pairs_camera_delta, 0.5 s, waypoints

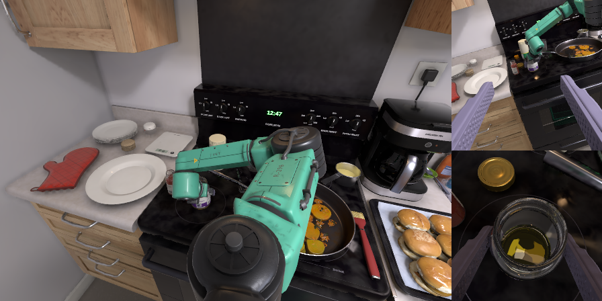R -91 151 757, 5 26 97, 100 4 -6, 80. L -380 240 28, 42 -35 84, 88 37 -28, 80. Camera 1512, 0 -83 -56

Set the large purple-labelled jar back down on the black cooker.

R: position x=+0 y=-30 z=-81 rotation rx=+0.2 ry=+0.0 rz=+0.1 | L: position x=+0 y=+1 z=-1 rotation rx=+0.1 ry=+0.0 rz=+0.1
